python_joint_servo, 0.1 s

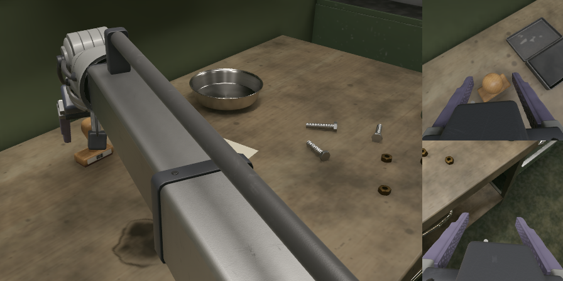R joints 0 76 76 0 -55 0, 740 -169 42, 57 0 -82, 0 -100 0, 80. L joints 21 175 216 4 -52 -6, 927 500 49, 59 17 -79, 28 -96 0, 66. Torso joints 648. Camera 157 346 475, 86 -5 -50, -6 -100 1
right.servo_j([0.000, 0.076, 0.076, 0.000, -0.960, 0.001])
right.gripper.move(0.080)
left.servo_j([0.373, 0.175, 0.216, 0.067, -0.910, -0.108])
left.gripper.move(0.066)
torso.move(0.648)

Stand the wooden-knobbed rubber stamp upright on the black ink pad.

right.servo_j([-0.001, 0.076, 0.076, -0.001, -0.961, 0.001])
left.servo_j([0.375, 0.177, 0.218, 0.073, -0.918, -0.112])
left.gripper.move(0.057)
